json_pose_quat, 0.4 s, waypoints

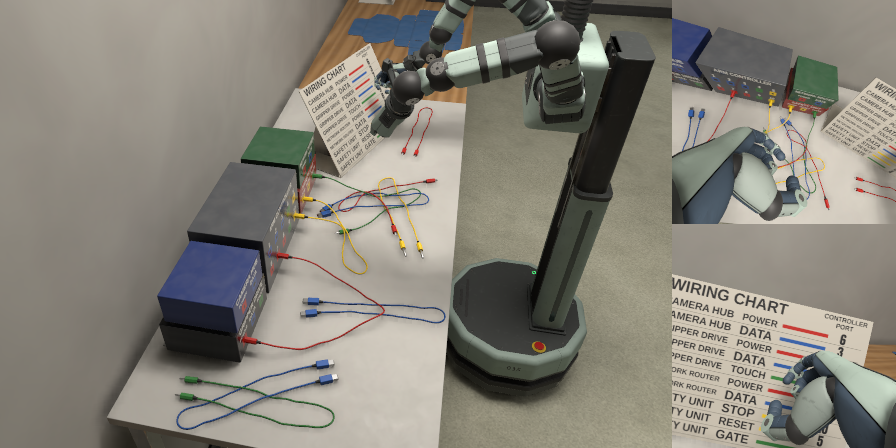R 560 -153 987, 35 46 -82, 79 -61 0, 14, tips 14 20 90, 14 58 91, 5 37 62, -8 34 56. L 477 310 1152, -11 -84 -53, -64 -35 69, 14, tips 14 -21 90, 14 -58 91, 5 -36 62, -8 -33 55. Base. Camera 338 1540 1867, 17 -74 -65, -98 -21 -1
{"right": {"position": [0.560, -0.153, 0.987], "rotation": [0.134, -0.856, -0.419, -0.272], "gripper": 0.014, "thumb": [0.014, 0.020, 0.090], "index": [0.014, 0.058, 0.091], "middle": [0.005, 0.037, 0.062], "ring": [-0.008, 0.034, 0.056]}, "left": {"position": [0.477, 0.310, 1.152], "rotation": [0.471, 0.813, -0.322, 0.118], "gripper": 0.014, "thumb": [0.014, -0.021, 0.090], "index": [0.014, -0.058, 0.091], "middle": [0.005, -0.036, 0.062], "ring": [-0.008, -0.033, 0.055]}, "base": [0.000, 0.000, 0.000]}

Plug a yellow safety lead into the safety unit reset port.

{"right": {"position": [0.560, -0.149, 0.988], "rotation": [0.132, -0.856, -0.420, -0.271], "gripper": 0.015, "index": [0.014, 0.058, 0.092], "middle": [0.006, 0.036, 0.063]}, "left": {"position": [0.478, 0.314, 1.151], "rotation": [0.473, 0.811, -0.322, 0.119], "gripper": 0.013, "thumb": [0.014, -0.022, 0.090], "middle": [0.006, -0.036, 0.063], "ring": [-0.008, -0.034, 0.056]}, "base": [0.006, 0.060, 0.000]}
